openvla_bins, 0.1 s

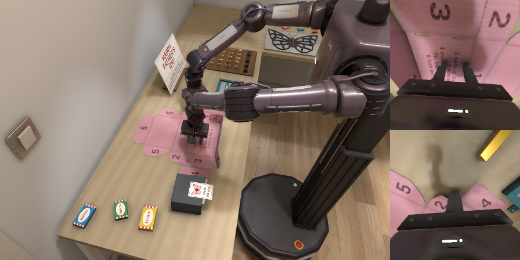R -8 -114 1364, -2 68 73, 88 -34 34, 0. L 1 48 1212, 1 54 84, -98 -16 11, 40. Base. Camera 939, 2 -68 -74

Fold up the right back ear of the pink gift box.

128 125 123 128 128 128 0 128 128 128 128 128 128 92 128 128 128
